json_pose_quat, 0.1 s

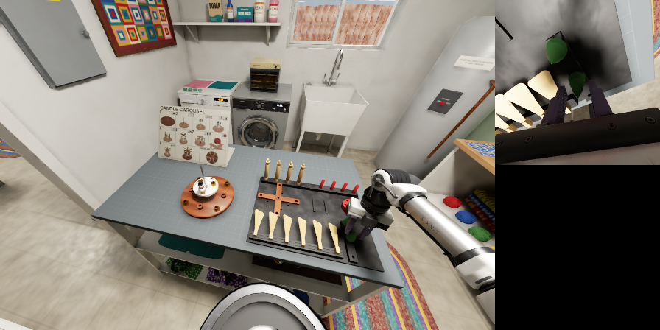R 598 -285 889, -19 6 -98, -26 -97 -1, 35. Base. Camera 252 18 1440, 73 16 -66, 21 -98 0
{"arm": {"position": [0.598, -0.285, 0.889], "rotation": [0.015, -0.987, 0.128, 0.098], "gripper": 0.035}, "base": [0.000, 0.000, 0.000]}

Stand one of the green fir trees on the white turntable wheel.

{"arm": {"position": [0.598, -0.285, 0.885], "rotation": [0.014, -0.987, 0.128, 0.095]}}
